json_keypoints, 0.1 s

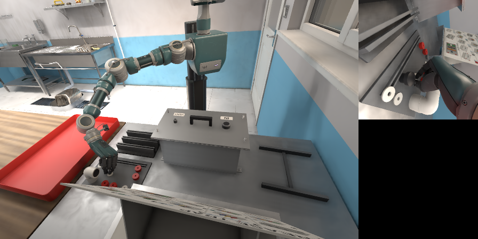R 489 -618 23, 44 -27 -86, 51 86 0, 0, tips 15 37 124, 16 54 124, 6 44 74, -10 40 66, -22 39 60. Base. Camera 1012 -395 587, -80 17 -58, 26 96 -9
{"arm": {"points": [436.0, -586.3, 125.7, 483.4, -626.9, 22.7, 493.7, -609.8, 22.6], "thumb": [15.2, 37.3, 124.4], "index": [16.4, 54.4, 124.3], "middle": [6.5, 43.6, 74.3], "ring": [-9.9, 40.2, 66.2], "little": [-21.5, 39.3, 59.5]}, "base": [0.0, 0.0, 0.000]}

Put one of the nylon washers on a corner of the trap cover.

{"arm": {"points": [447.2, -563.0, 125.5, 494.7, -603.2, 22.4, 504.9, -586.0, 22.4], "thumb": [15.3, 37.4, 124.3], "index": [15.4, 61.4, 126.3], "middle": [5.7, 43.6, 74.6], "ring": [-9.8, 40.3, 66.8], "little": [-21.3, 39.3, 59.5]}, "base": [0.0, -0.1, 0.000]}
